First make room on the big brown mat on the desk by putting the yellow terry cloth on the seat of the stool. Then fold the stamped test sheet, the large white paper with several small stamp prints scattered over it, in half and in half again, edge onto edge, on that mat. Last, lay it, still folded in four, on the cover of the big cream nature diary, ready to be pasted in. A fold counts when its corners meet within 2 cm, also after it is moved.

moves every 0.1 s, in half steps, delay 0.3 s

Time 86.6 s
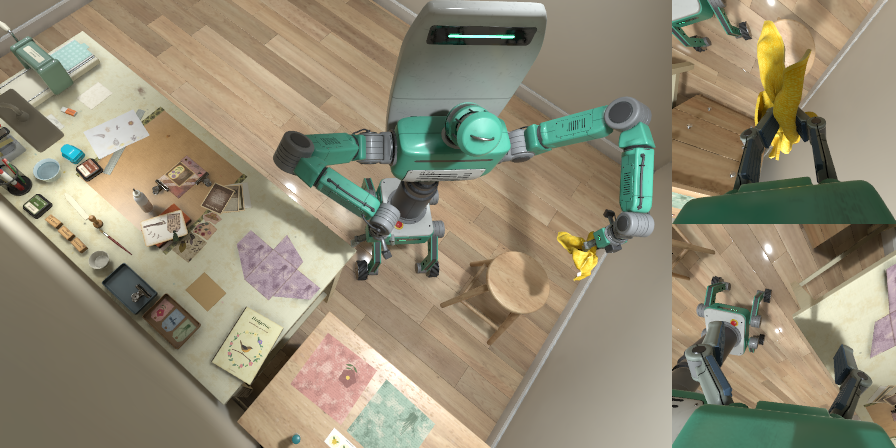C567 R563845377500600500400500492116e492781425 L748830374500600500600500508009e747753456

hold
hold
hold
hold
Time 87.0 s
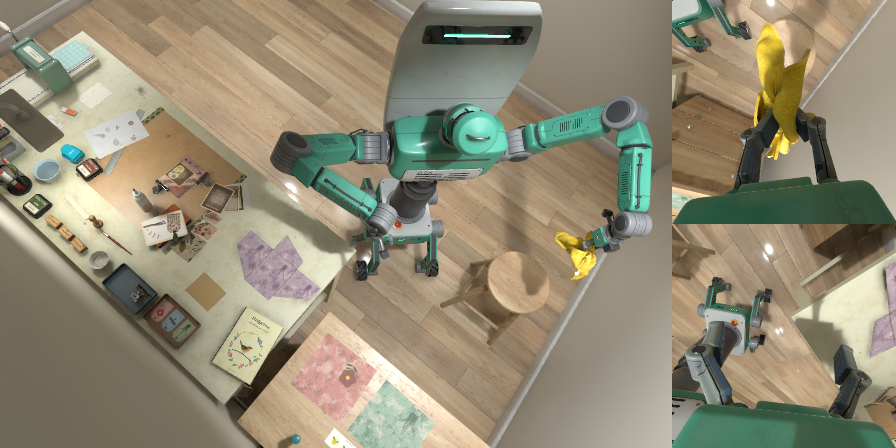C567 R562845377500600500400500492116e492781424 L747830374500600500600500508009e747754456

hold
hold
hold
hold
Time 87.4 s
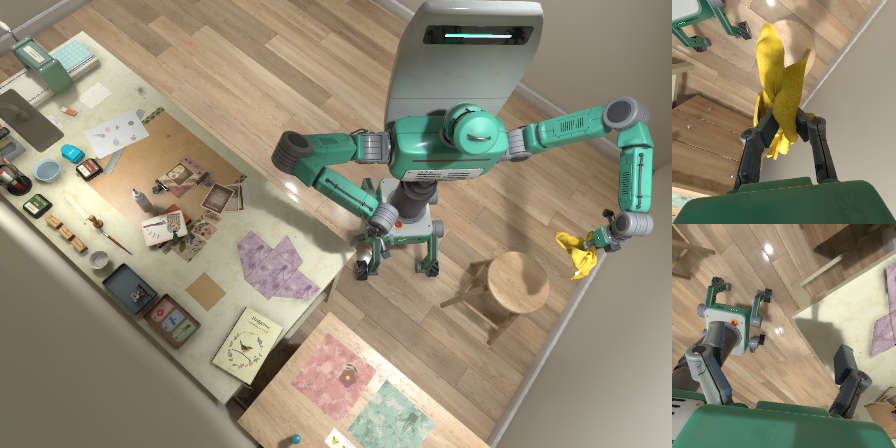C567 R562845377500600500400500492116e493780424 L748830374500600500600500508009e747754456

hold
hold
hold
hold
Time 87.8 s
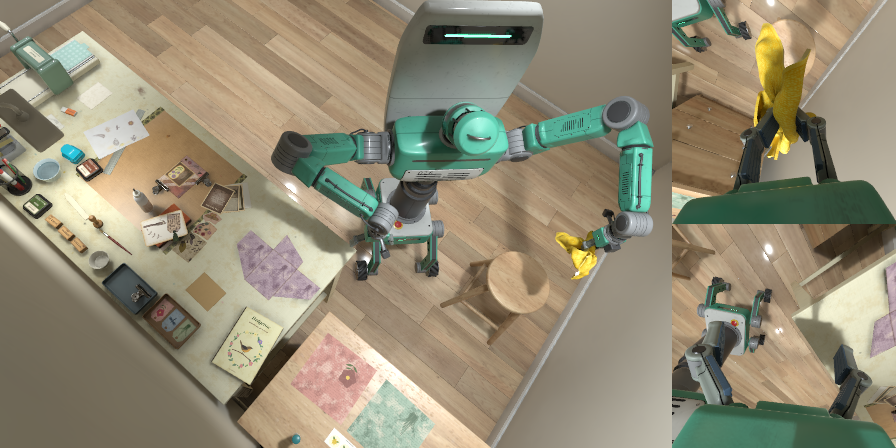C567 R562845377500600500400500492116e493780424 L748830374500600500600500508009e747754456

hold
hold
hold
hold
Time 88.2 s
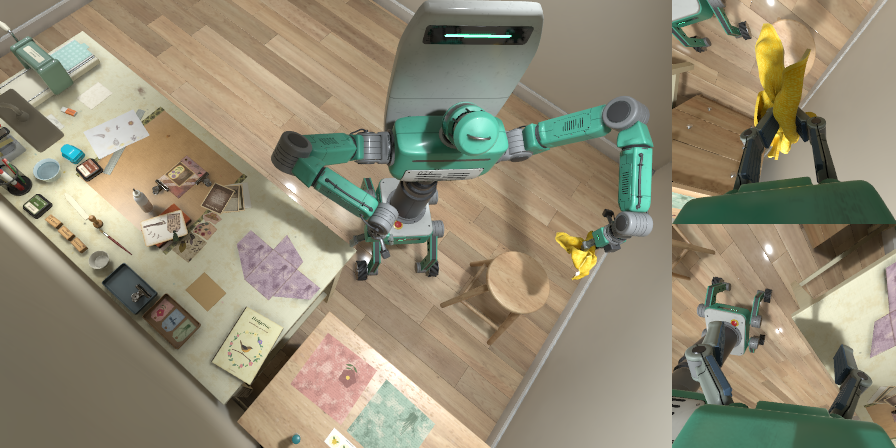C567 R562845377500600500400500492116e493780424 L748830374500600500600500508009e747754456

hold
hold
hold
L502524502
L504552500
